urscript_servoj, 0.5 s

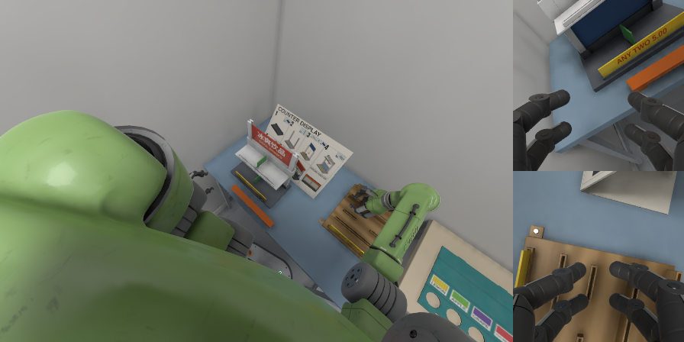R joints 14 -21 73 46 54 -114 28, 509 -230 127, 15 25 -96, 99 -6 14, 22, tips 18 -19 146, 18 19 146, -18 19 146, -18 -19 146. L joints 93 -32 36 87 111 -139 9, 271 400 127, 82 -25 -52, -52 -70 -49, 57, tips 19 36 146, 18 -36 146, -18 -36 147, -18 36 146. Torso joints 817. Base. Camera 90 32 836, 43 24 -87, 49 -87 0
servoj([0.2386, -0.3674, 1.2748, 0.8055, 0.9357, -1.9847, 0.4831]) # right
rq_move(210) # right
set_thumb([0.018, -0.019, 0.146]) # right
set_index([0.018, 0.019, 0.146]) # right
set_middle([-0.018, 0.019, 0.146]) # right
set_ring([-0.018, -0.019, 0.146]) # right
servoj([1.6288, -0.5571, 0.6365, 1.5188, 1.9308, -2.4202, 0.1525]) # left
rq_move(141) # left
set_thumb([0.019, 0.036, 0.146]) # left
set_index([0.018, -0.036, 0.146]) # left
set_middle([-0.018, -0.036, 0.147]) # left
set_ring([-0.018, 0.036, 0.146]) # left
set_torso([0.817])
set_base([0.000, 0.000, 0.0000])

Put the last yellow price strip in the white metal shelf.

servoj([0.5606, -0.4674, 1.2581, 0.8304, 1.0464, -2.0984, 0.3813]) # right
rq_move(211) # right
servoj([1.6280, -0.5658, 0.6531, 1.5079, 1.9255, -2.4148, 0.1465]) # left
rq_move(140) # left
set_base([0.000, 0.000, 0.0001])
